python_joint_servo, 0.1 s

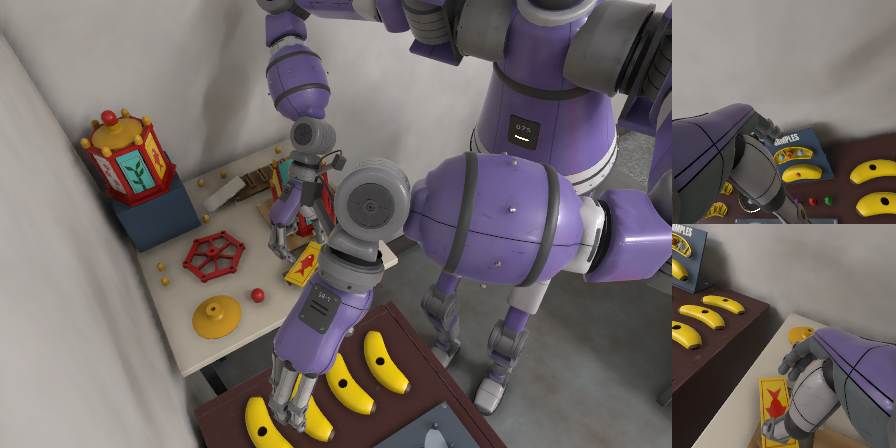R joints 80 87 -109 129 2 -36 116, 352 -281 877, 10 35 -93, 96 -30 -1, 57, tips 15 11 124, 23 82 125, 6 83 125, -10 40 66. L joints 110 16 -84 80 -123 81 -115, 605 -7 1113, 0 0 -100, -100 0 0, 96, tips 15 12 123, 21 -106 124, 4 -106 125, -13 -107 122. Torso joints 489. Base. Camera 756 197 1632, -48 -46 -75, -61 79 -8
right.servo_j([1.392, 1.519, -1.910, 2.258, 0.033, -0.637, 2.027])
right.gripper.move(0.057)
right.move_thumb(0.015, 0.011, 0.124)
right.move_index(0.023, 0.082, 0.125)
right.move_middle(0.006, 0.083, 0.125)
right.move_ring(-0.010, 0.040, 0.066)
left.servo_j([1.923, 0.284, -1.461, 1.401, -2.140, 1.408, -2.009])
left.gripper.move(0.096)
left.move_thumb(0.015, 0.012, 0.123)
left.move_index(0.021, -0.106, 0.124)
left.move_middle(0.004, -0.106, 0.125)
left.move_ring(-0.013, -0.107, 0.122)
torso.move(0.489)
base.move(0.000, 0.000, 0.000)

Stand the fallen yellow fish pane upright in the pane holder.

right.servo_j([1.337, 1.416, -1.924, 2.318, -0.063, -1.004, 2.386])
right.move_index(0.023, 0.083, 0.125)
